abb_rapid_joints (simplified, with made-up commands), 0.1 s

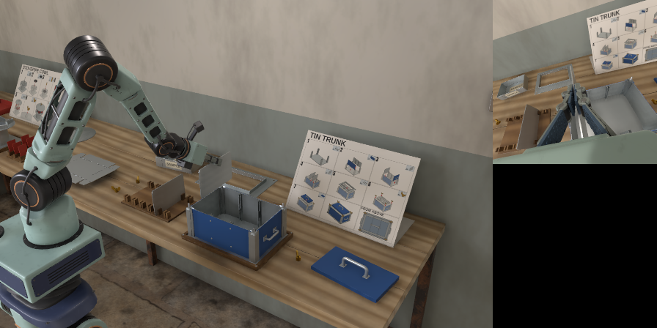R joints 75 28 58 138 -5 -24 153, 553 -124 272, 82 0 -57, 0 -100 0, 1. Torso joints 441. Base. Camera -521 -1035 972, 72 53 -45, 58 -81 -3
MoveAbsJ [74.8,28.4,57.9,137.8,-4.6,-24.5,153.2], v10, fine, tool0;
g_MoveTo 1.2;
Set_torso [441.4];
Set_base [0.0,0.0,0.0];

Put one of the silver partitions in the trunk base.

MoveAbsJ [79.5,33.7,58.5,136.0,-7.0,-23.5,148.8], v300, fine, tool0;
g_MoveTo 0.2;
Set_base [0.0,-0.1,0.0];
